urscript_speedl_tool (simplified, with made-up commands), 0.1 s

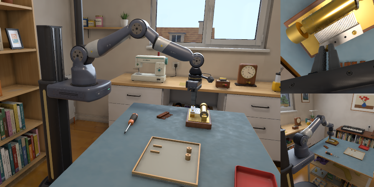R 290 333 1094, 1 100 1, -47 1 -88, 8. Base. Camera 422, 0 26 97, 100 -2 0

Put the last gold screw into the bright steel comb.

speedl(in_tool([0.002, 0.005, 0.017, 0.00, 0.00, 0.00]), a=5)
rq_move(255)
set_base([0.000, 0.000, 0.00])
